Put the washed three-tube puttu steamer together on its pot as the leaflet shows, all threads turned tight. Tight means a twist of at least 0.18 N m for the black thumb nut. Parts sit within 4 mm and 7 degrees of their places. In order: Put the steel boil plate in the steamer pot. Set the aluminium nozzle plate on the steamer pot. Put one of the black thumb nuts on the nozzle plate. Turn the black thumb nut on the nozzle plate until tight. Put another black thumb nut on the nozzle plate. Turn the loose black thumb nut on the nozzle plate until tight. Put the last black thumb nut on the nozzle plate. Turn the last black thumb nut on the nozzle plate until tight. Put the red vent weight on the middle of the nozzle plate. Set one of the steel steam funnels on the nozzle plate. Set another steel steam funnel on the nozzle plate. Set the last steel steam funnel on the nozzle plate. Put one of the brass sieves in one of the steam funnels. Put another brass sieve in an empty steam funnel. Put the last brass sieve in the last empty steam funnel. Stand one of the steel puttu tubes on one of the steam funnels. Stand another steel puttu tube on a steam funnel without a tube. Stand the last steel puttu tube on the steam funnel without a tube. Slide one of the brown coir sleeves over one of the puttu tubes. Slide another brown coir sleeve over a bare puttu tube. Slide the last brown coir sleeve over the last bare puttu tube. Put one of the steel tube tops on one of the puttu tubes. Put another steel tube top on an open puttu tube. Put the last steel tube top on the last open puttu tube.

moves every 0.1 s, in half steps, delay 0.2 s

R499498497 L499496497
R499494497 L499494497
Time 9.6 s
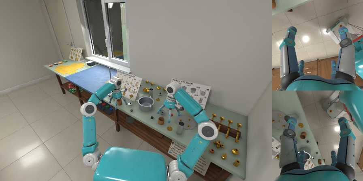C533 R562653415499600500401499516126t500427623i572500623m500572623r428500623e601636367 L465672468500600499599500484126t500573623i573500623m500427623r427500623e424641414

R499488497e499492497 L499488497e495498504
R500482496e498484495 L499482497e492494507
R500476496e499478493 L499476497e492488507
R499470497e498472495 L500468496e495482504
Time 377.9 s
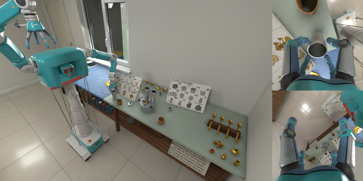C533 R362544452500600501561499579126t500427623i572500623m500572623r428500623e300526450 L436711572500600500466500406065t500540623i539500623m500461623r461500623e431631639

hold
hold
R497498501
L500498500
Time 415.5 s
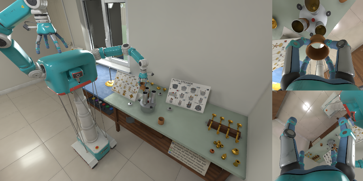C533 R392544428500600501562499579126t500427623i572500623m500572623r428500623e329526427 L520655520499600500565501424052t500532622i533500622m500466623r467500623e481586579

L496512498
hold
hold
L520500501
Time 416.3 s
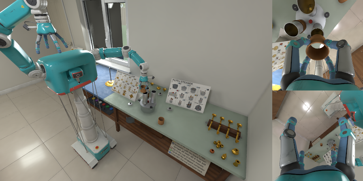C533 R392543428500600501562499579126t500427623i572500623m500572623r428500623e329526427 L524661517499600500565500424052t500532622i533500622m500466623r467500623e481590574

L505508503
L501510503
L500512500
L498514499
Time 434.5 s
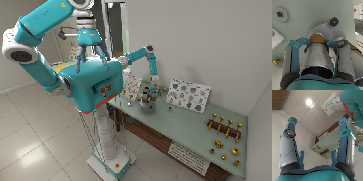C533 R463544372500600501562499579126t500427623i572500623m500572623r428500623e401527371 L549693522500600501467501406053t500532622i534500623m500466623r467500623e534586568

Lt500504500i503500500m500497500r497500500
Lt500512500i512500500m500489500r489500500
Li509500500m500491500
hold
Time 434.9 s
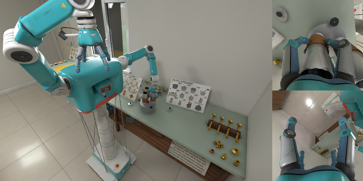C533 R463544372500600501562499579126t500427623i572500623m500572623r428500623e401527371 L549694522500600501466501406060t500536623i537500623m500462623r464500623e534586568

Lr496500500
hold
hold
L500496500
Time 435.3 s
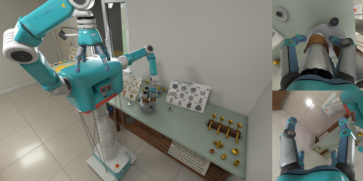C533 R463543372500600501562499579126t500427623i572500623m500572623r428500623e401527371 L549694523500600501466501406079t500546623i546500623m500454623r455500623e534586568

hold
L500494500
L499484502
L499468502
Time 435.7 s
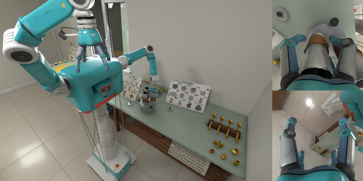C533 R463544372500600501562499579126t500427623i572500623m500572623r428500623e401527371 L549694522500600501466501406079t500547623i546500623m500454623r454500623e534586568

L498444499
L498424499
L502414501
L508414502
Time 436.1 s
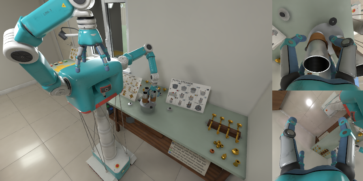C533 R463544372500600501562499579126t500427623i572500623m500572623r428500623e401527371 L550687522500600501466501406079t500547623i546500623m500454623r454500623e531583571

L521430500
L537450499
L559470500
L578488499
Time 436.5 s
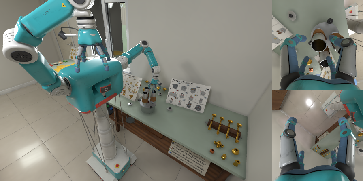C533 R463543372500600501562499579126t500427623i572500623m500572623r428500623e401527371 L552670522500600500466500406080t500547623i546500623m500454623r454500623e523577576

L592508497
L598522498
L591530499e548518453
L575536500
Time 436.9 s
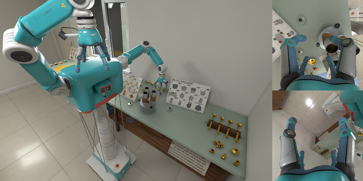C533 R463543372500600501562499579126t500427623i572500623m500572623r428500623e401527371 L568667522499600500466500406080t500547623i546500623m500454623r454500623e529579572

L564546500
L556558501
L549566501
L543574500499500497500
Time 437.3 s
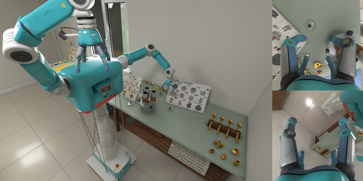C533 R463544372500600501562499579126t500427623i572500623m500572623r428500623e401527371 L586676522499600500466500406080t500547623i546500623m500454623r454500623e539584561

L534582500
L527590501
L520598501
L515602501
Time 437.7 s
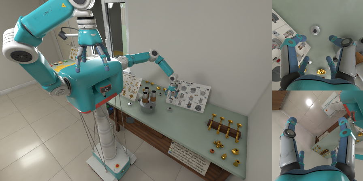C533 R463544372500600501562499579126t500427623i572500623m500572623r428500623e401527371 L596692521500600500466500406080t500547623i546500623m500454623r454500623e546596552

L508588502
L504568502
L502544501
L499526502
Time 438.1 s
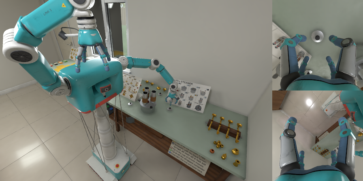C533 R463544372500600501562499579126t500427623i572500623m500572623r428500623e401527371 L599714521500600500466500406080t500547623i546500623m500454623r454500623e548614542

L499510502501500498500
hold
hold
hold
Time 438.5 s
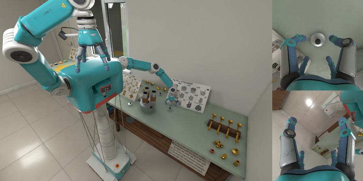C533 R463544372500600501562499579126t500427623i572500623m500572623r428500623e401527371 L600721521500600500466500406080t500547623i546500623m500454623r454500623e547620539

L499506502t500495500i495500500m500504500r504500500
L497518501500498500500t500488500i488500500m500512500r512500500
L496530500t500488500i488500500m500512500r512500500
L497534501t500489500i488500500m500512500r512500500
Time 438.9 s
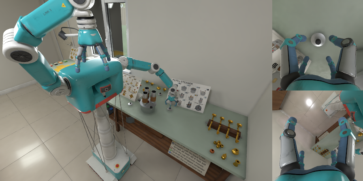C533 R463544372500600501562499579126t500427623i572500623m500572623r428500623e401527371 L600722522501600500466500406078t500546623i545500623m500454623r454500623e547621539

L499538502t500498500i497500500m500504500r504500500
L499536502t500489497i484500495m500517495r517500495
L497522501t500496500i496500500m500505500r505500500
L500506500500500500500t500497501
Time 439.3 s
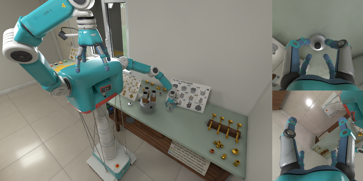C533 R463544372500600501562499579126t500427623i572500623m500572623r428500623e401527371 L600730522500600500467500406053t500533623i533500623m500467623r467500623e545629534

Lt500496500i495500500m500506499r506500499
L497498501t500485495i479500492m500522491r521500491
Lt500501501i501500501m500498501r498500501
hold
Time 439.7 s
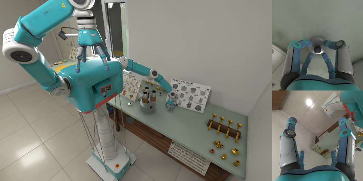C533 R463544372500600501562499579126t500427623i572500623m500572623r428500623e401527371 L600733521500600500467500406040t500528623i527500622m500474622r474500622e544634531

Li513500505r486500505
Li506500502r493500502
Lt500495500i496500500m500504500r504500500
L499496502m500505500r505500500
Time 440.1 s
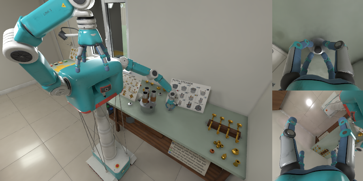C533 R463544372500600501562499579126t500427623i572500623m500572623r428500623e401527371 L599733521500600500467500406040t500527623i526500623m500474623r474500623e544634531

L499494502t500494500i494500500m500505500r505500500
Lt500495500i495500500m500505500r505500500
Lt500495500i495500500m500505500r505500500
Lt500494500i495500500m500505500r505500500
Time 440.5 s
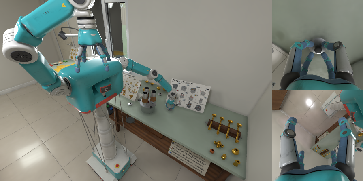C533 R463544372500600501562499579126t500427623i572500623m500572623r428500623e401527371 L600733522500600500467500406032t500523623i523500623m500477623r476500623e544633532

Lt500495500i495500500m500505500r505500500
Lt500494500i495500500m500505500r505500500
Lt500494500i495500500m500505500r505500500
Lt500498500i494500500m500506500r505500500
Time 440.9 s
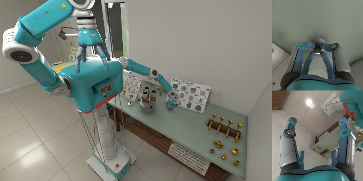C533 R463544372500600501562499579126t500427623i572500623m500572623r428500623e401527371 L600733522500600500467500406021t500516623i518500623m500482623r482500623e544633532

L500490500t500500499i499500499m500501499r506500499
L500476500t500489494i486500492m500515492r514500493
L500454500t500478487i472500481m500528481r526500482
L498426499t500475483i467500475m500533475r531500475
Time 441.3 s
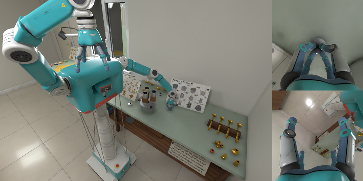C533 R463544372500600501562499579126t500427623i572500623m500572623r428500623e401527371 L600732522500600500467500406017t500514624i515500624m500484625r485500624e544632532

L496400500t500480487i473500481m500528481r526500481e518402546
L493382501t500479487i471500480m500530480r527500481e508388548
L487374502t500477485i469500476m500533476r530500477
L480376503t500475483i466500473m500535472r533500474
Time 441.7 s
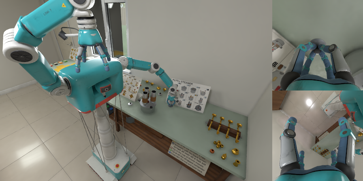C533 R463544372500600501562499579126t500427623i572500623m500572623r428500623e401527371 L599717521501600500467500406013t500512623i513500623m500485623r487500623e548616541

L475384505t500474481i465500471m500536470r534500472
L470394504
L461402504
L453410507
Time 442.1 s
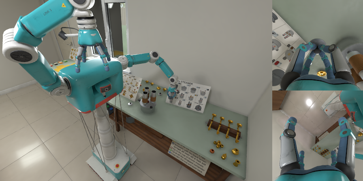C533 R463544372500600501562499579126t500427623i572500623m500572623r428500623e401526371 L595691522501600500467501405013t500511623i513500623m500485623r487500623e545594552

L445420509
L438434510
L429448510
L419462511499502502500
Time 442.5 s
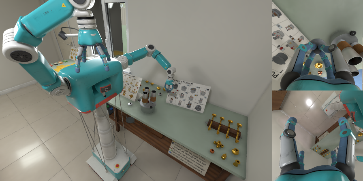C533 R463544372500600501562499579126t500427623i572500623m500572623r428500623e401526371 L585672524501600500467501406013t500511623i513500623m500485623r487500623e537582564

L406474515
L393482517
L393490517
L409502513
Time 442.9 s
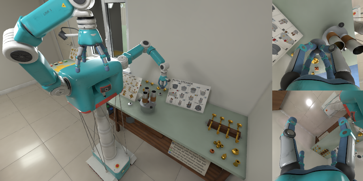C533 R463544372500600501562499579126t500427623i572500623m500572623r428500623e401526371 L568663526500600500466500406013t500511623i513500623m500485623r487500623e525577575

L436514509
L465520506
L485516503
hold
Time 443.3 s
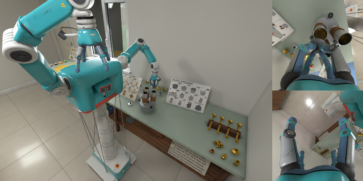C533 R463543372500600501562499579126t500427623i572500623m500572623r428500623e401526371 L548664529500600500466500406012t500511623i513500623m500485623r487500623e514574581

hold
L500498500
hold
hold
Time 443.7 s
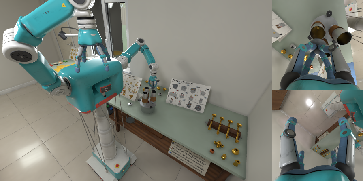C533 R463544372500600501562499579126t500427623i572500623m500572623r428500623e401526371 L546666529500600500466500406012t500511623i513500623m500485623r487500623e514574581

hold
L507500483
L514502466
L515504467
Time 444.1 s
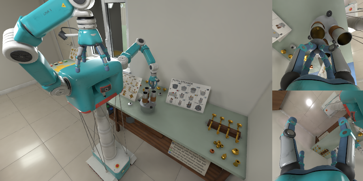C533 R463544372500600501562499579126t500427623i572500623m500572623r428500623e401526371 L546666529500600500466500406012t500511623i513500623m500485623r487500623e514574581

L512504477
L505506487t500475482i465499471m501537469r534499471
L500508496
L500510500
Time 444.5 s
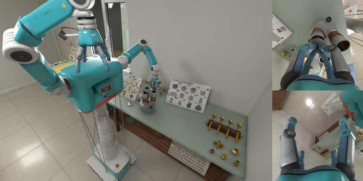C533 R464544372500600501562499579126t500427623i572500623m500572623r428500623e401526371 L550668523500600500466500406012t500511623i513500623m500485623r487500623e521576578

L500512500
L498518499
L497522501
L499514502
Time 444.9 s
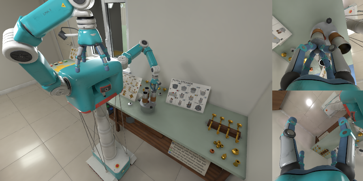C533 R463543372500600501562499579126t500427623i572500623m500572623r428500623e401526371 L550670522500600500466500406012t500511623i513500623m500485623r487500623e523577576

hold
Li465499471m501536470r534499471
Li465499471m501536470r534499471
Lt500480487i472499480m501529479r527499480
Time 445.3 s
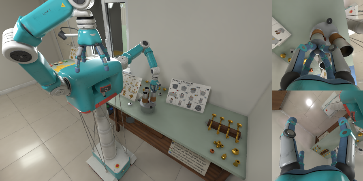C533 R463543372500600501562499579126t500427623i572500623m500572623r428500623e401526371 L550673522500600500466500406012t500511623i513500623m500486623r487500622e524578575

Lt500493497i489500495m500511495r510500495
Lt500501500i501500500m500499500r499500500
Lt500502500i502500500m500498500r498500500
Lt500503500i503500500m500497500r498500500
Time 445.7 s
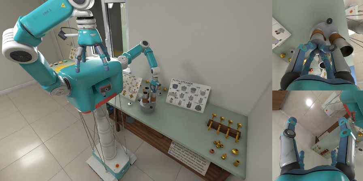C533 R463544372500600501562499579126t500427623i572500623m500572623r428500623e401526371 L550673522500600500466500406013t500512623i514500623m500485623r487500623e524578575

Lt500504500i503500500m500497500r497500500
Lt500513500i512500500m500488500r488500500
Lt500513500m500488500r484500500
Lm500492500r489500500
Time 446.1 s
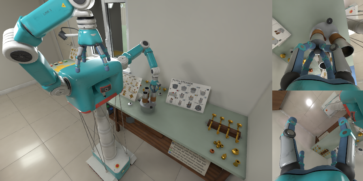C533 R463544372500600501562499579126t500427623i572500623m500572623r428500623e401526371 L550674522500600500466500406020t500516623i517500623m500482623r484500623e524578575

Lr495500500
Lt500501500
Lr501500500
hold
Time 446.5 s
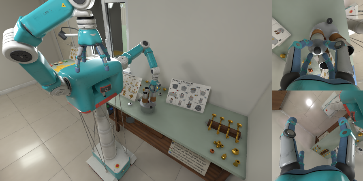C533 R463543372500600501562499579126t500427623i572500623m500572623r428500623e401526371 L550674522500600500466500406043t500528623i528500623m500472623r471500623e524578575

hold
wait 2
L499494502
L499482502
L499466502
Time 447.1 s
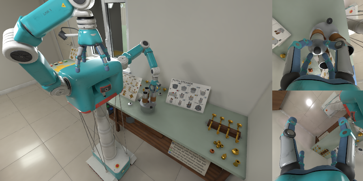C533 R463544372500600501562499579126t500427623i572500623m500572623r428500623e401526371 L550674522500600500466500406043t500528623i528500623m500472623r472500623e524578575

L503450506
L508442515
L516456534
L526478553e469498520
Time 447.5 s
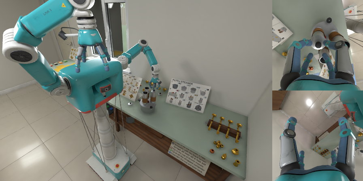C533 R463544372500600501562499579126t500427623i572500623m500572623r428500623e401526371 L550666523500600500466500406043t500528623i528500623m500472623r472500623e521576578

L536506569e474504518
L542530579
L544550587
L543562584
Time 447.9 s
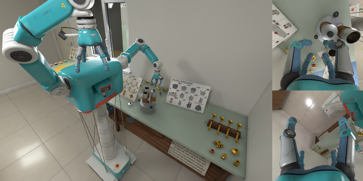C533 R463544372500600501562499579126t500427623i572500623m500572623r428500623e401526371 L557664536500600500466500406043t500528623i528500623m500472623r472500623e514574582

L536570572
L530574559
L522578544
L513576530
